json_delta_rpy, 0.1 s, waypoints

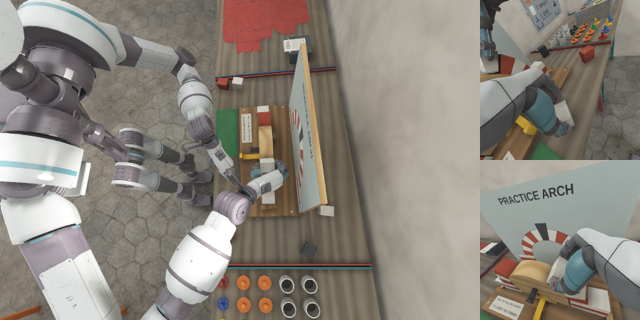R 574 -107 231, 0 66 -75, 100 1 0, 49, tips 21 22 153, 30 91 154, 6 91 154. L 378 -79 74, -8 -9 -99, -71 71 0, 65, tips 21 -14 154, 30 -100 155, 6 -100 155. Base. Camera 557 -330 1024, -10 30 -95, 99 -2 -11

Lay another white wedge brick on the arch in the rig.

{"right": {"position": {"x": -0.5, "y": 1.1, "z": -7.6}, "grip": 0.28, "thumb": {"thumb_x": 1.5, "thumb_y": 19.3, "thumb_z": -3.1}, "index": {"index_x": -0.3, "index_y": -12.4, "index_z": -2.2}, "middle": {"middle_x": 0.3, "middle_y": -7.3, "middle_z": -2.0}}, "left": {"position": {"x": 0.1, "y": 0.3, "z": -23.4}, "grip": 0.46, "thumb": {"thumb_x": 0.1, "thumb_y": -4.9, "thumb_z": 0.0}, "index": {"index_x": 0.0, "index_y": 6.2, "index_z": 0.0}, "middle": {"middle_x": 0.0, "middle_y": 7.7, "middle_z": 0.0}}, "base": {"forward": -0.7, "left": -0.1, "turn_left": 0.0}}
